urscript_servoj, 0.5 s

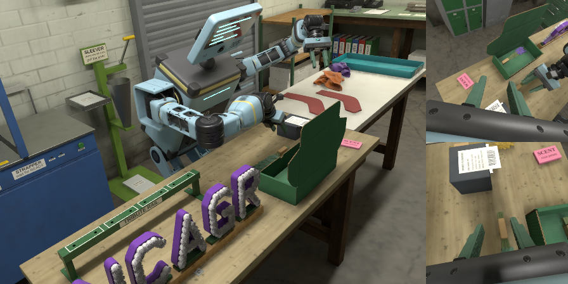R joints 118 12 -89 109 -100 59 6, 408 130 119, 7 55 -83, 99 3 10, 50. L joints 142 76 -76 108 -65 80 -6, 479 330 367, 48 -50 -72, -71 -70 1, 40. Torso joints 381. Base. Camera 1174 -1063 829, -62 63 -47, 74 67 -7
servoj([2.0515, 0.2149, -1.5471, 1.9061, -1.7450, 1.0222, 0.1044]) # right
rq_move(140) # right
servoj([2.4866, 1.3323, -1.3188, 1.8873, -1.1351, 1.3883, -0.1014]) # left
rq_move(163) # left
set_torso([0.381])
set_base([0.000, 0.000, 0.0000])

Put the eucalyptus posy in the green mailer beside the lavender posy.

servoj([1.9219, 0.3588, -1.5419, 1.9268, -1.7236, 0.8924, 0.0024]) # right
servoj([2.4869, 1.3346, -1.3182, 1.8878, -1.1342, 1.3889, -0.1025]) # left
